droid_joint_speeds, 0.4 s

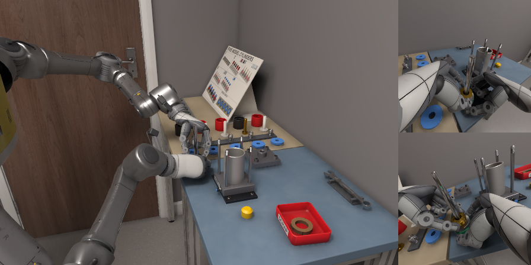R joints 27 22 -55 110 -10 -59 118, 619 51 16, 31 75 -59, 92 -38 0, 27, tips 14 20 134, 17 77 135, 7 48 68, -11 47 60. L joints 57 57 -75 115 44 -31 85, 618 56 48, -16 -59 -79, -97 26 0, 15, tips 15 -29 134, 17 -74 135, 7 -47 74, -11 -43 66. Torso joints 651. Base. Camera 444 -740 500, 21 89 -42, 97 -24 -2

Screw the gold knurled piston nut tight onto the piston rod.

[0.00, 0.00, 0.00, 0.00, -0.01, 0.01, 0.00, 0.89, 0.000, 0.000, 0.000, 0.000, 0.000, 0.000, 0.000, 0.000, 0.000, 0.000, 0.000, 0.000, 0.66, 0.03, -0.67, -0.21, 1.32, 0.60, -1.17, 1.00, 0.000, 0.000, 0.000, -0.001, 0.003, -0.001, 0.000, 0.000, -0.011, 0.000, -0.003, -0.007, 0.003, 0.000, 0.000, 0.000]
